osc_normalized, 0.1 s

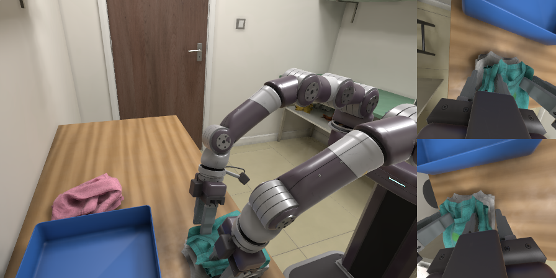R 672 -43 841, 23 26 -94, 3 -97 -26, 40. L 677 83 840, 24 -26 -94, -4 -97 26, 40. Base. Camera 853 391 1326, -35 -82 -45, -93 36 5

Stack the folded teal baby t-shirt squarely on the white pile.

[-0.004, -0.018, 0.014, 0.000, 0.000, 0.000, 0.14, -0.001, 0.014, 0.012, 0.000, 0.000, 0.000, 0.14, 0.000, 0.000, 0.000]
